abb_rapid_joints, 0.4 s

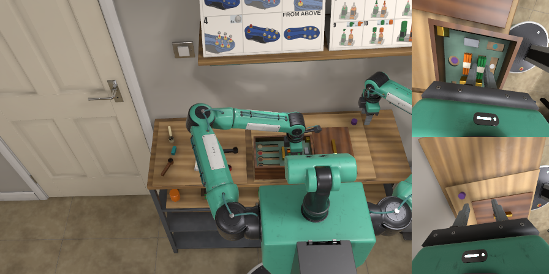R joints 102 51 -104 92 -83 85 -50, 634 -332 156, 0 0 -100, -100 2 0, 53. L joints 100 18 -106 108 96 -71 -3, 488 -20 109, 0 -7 -100, -100 2 0, 17. Torso joints 587. Base. Camera -534 214 1637, 59 8 -80, 1 -100 -9
T_ROB_R: MoveAbsJ [101.9,51.1,-104.2,91.7,-82.7,84.9,-49.6], vmax, fine, tool0;
T_ROB_R: g_MoveTo 52.9;
T_ROB_L: MoveAbsJ [100.3,17.9,-105.6,108.0,95.8,-71.1,-3.3], vmax, fine, tool0;
T_ROB_L: g_MoveTo 16.9;
Set_torso [587.4];
Set_base [0.0,0.0,0.0];

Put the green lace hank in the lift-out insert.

T_ROB_R: MoveAbsJ [101.8,51.1,-104.2,91.8,-82.7,84.8,-49.6], vmax, fine, tool0;
T_ROB_L: MoveAbsJ [99.5,18.8,-106.6,108.5,94.5,-68.9,-3.3], vmax, fine, tool0;
T_ROB_L: g_MoveTo 7.9;
Set_torso [588.6];
Set_base [0.0,0.1,0.0];
